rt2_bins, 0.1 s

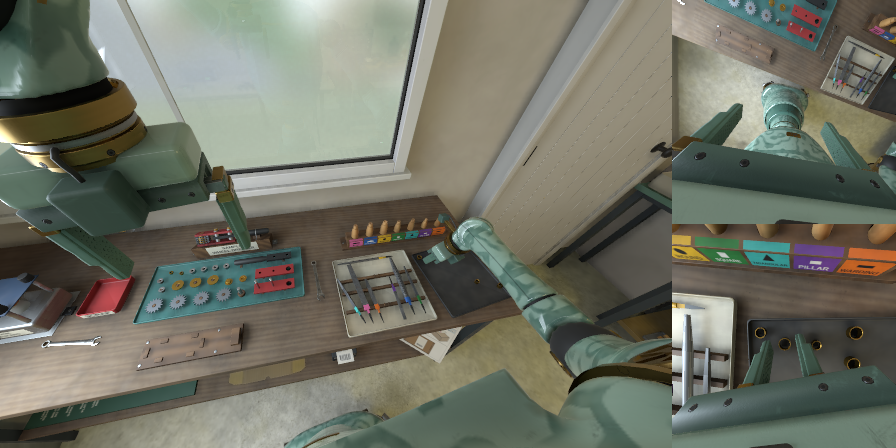R 470 -466 720, 33 7 -94, 20 -98 0, 32. L 339 86 1156, 1 -1 -100, 0 -100 1, 110. Base. Camera 152 -25 1349, 65 -21 -73, -30 -95 0

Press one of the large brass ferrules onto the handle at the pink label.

0 128 128 128 128 128 128 180 128 128 128 128 128 128 0 128 128 128
